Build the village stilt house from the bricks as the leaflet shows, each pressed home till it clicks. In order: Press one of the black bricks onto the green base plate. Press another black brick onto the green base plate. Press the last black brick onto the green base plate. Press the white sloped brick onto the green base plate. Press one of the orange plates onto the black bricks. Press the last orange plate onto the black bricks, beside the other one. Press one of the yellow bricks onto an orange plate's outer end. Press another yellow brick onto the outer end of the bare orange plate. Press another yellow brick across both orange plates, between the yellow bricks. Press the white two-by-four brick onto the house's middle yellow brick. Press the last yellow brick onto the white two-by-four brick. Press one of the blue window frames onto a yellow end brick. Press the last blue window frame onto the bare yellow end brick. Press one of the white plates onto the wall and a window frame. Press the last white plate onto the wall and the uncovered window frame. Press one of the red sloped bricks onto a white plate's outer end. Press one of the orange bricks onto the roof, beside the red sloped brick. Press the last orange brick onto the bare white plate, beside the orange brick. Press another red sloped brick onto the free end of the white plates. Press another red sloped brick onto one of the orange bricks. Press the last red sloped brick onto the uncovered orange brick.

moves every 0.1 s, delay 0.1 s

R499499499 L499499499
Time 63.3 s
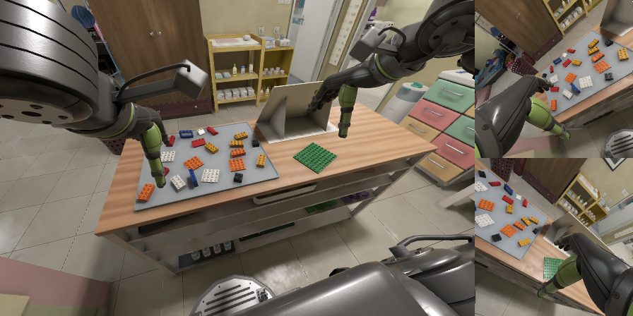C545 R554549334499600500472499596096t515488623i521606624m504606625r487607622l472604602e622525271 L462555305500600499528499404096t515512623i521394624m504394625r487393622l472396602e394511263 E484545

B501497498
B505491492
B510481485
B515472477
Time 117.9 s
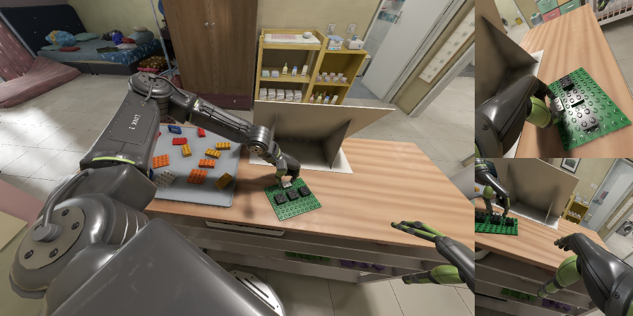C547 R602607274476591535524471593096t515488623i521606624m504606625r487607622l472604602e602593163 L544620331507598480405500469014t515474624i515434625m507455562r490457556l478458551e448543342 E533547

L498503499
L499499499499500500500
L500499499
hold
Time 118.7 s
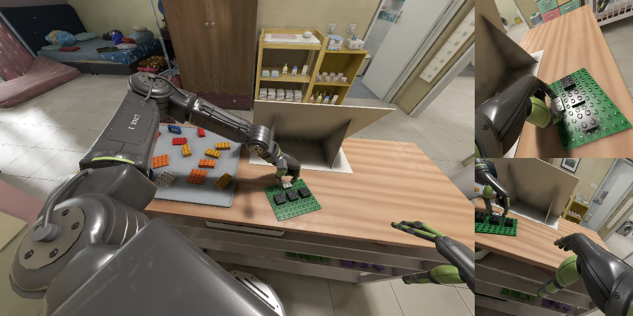C547 R602607274476591535524471593096t515488623i521606624m504606625r487607622l472604602e602593163 L544620330506597479405499469014t514473624i520433626m507455563r490457556l478458551e447543342 E533547

Lt501519503i496476502m500501506r500502503l501501502
Lt499536499i498467499m500500506r500501505l501502505
Lt501535497i499469496m500500506r500502508l500501505
Lt501522496i500483496m500500506l500501503
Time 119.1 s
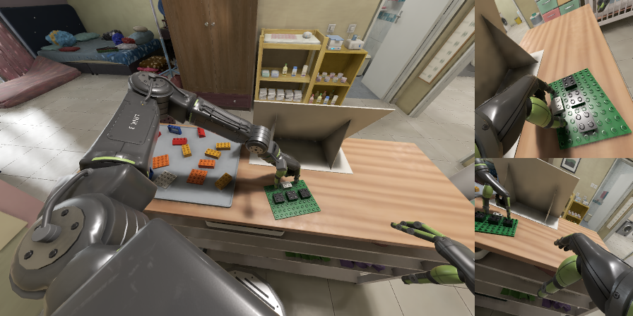C547 R602607274476591534524471593096t515488623i521606624m504606625r487607622l472604602e602593163 L544620330506597479405500469059t514503625i515402626m507456570r490459562l479460555e448543342 E533547

Lr500500505l500500502
Lr500500502l500500502
Lt500499500i500501500l500501503
L499495500t500490501i500512501
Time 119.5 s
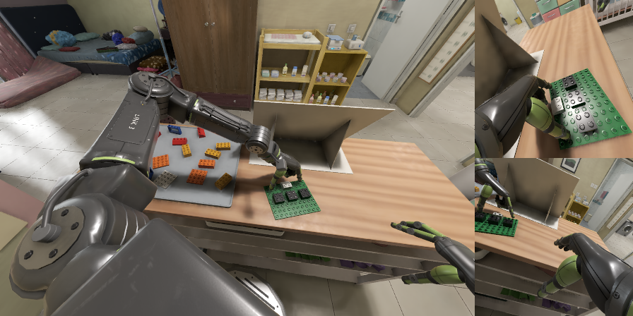C547 R602607274476591535524471593096t515488623i521606624m504606625r487607622l472604602e602593163 L544620330507597479405500469070t515511623i516396624m507456574r490460566l478461558e448543342 E533547

L499488500
L495481500501501500500t499492501i499509500
L488477500501502500500t499493500
L473479503502504501500t500490501i500507501m500500499r500500499
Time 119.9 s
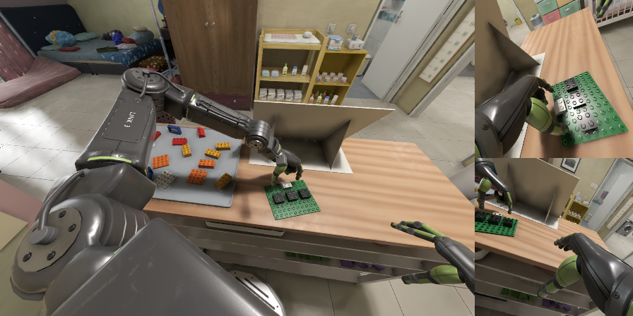C547 R602607274476591535524471593096t515488623i521606624m504606625r487607622l472604602e602593163 L542613331506598480404500470052t515500624i515409626m507456574r490460566l478461559e444539341 E533547

L456486505503507501500t500499500i500499500m499500500r499500500
L443491507504510501500t501493500i501507500m500500499r500500499l501499499e446503483
L437494508504511501500t500502499i500498499m500500501r500500501l501500500e439506476
L436496508505511501500t500501500
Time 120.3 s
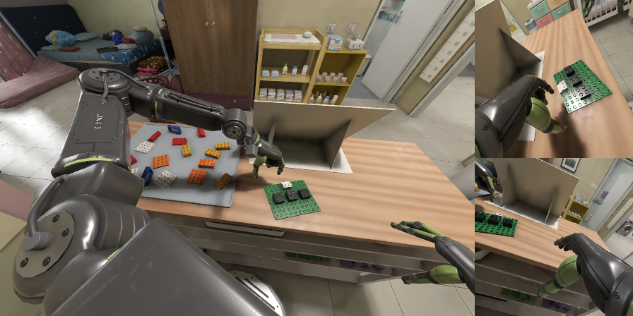C547 R602607274476591535524471593096t515488623i521606624m504606625r487607622l472604602e602593163 L520608334503599485401500483043t515494624i515414626m506456573r490460566l479461559e421539333 E533547

L435498508505511501500l500500501
L435499508505512501500i500498500
L434501508505512501500
L436502508504511501500r500500499
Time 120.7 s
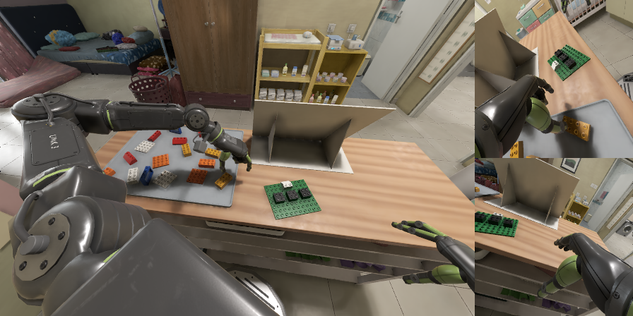C547 R602606274476591535524471593096t515488623i521606624m504606625r487607622l472604602e603593163 L492607338501600493400501500049t515497625i515409625m506456574r490460567l479461560e398549316 E533547

L438503508504510501500
L445504508504509501500
L454506507503508501500
L466507506502506501500
